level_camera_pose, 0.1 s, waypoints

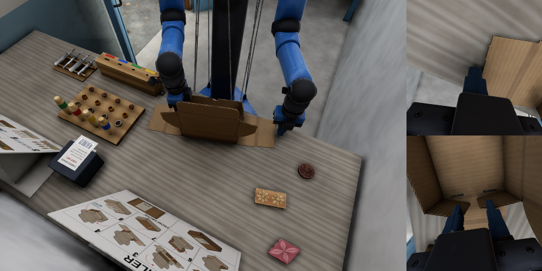R -85 694 522, 9 100 1, -16 2 -99, 40. L 284 743 458, 0 100 0, -99 0 17, 0. Base. Camera 770, -1 86 51, 100 1 0
R479673380509600501484502401040 L571686365500600500401500517000 B500500500

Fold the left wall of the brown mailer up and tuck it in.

R479676380509600502484503401042 L571689363500600500401500516000
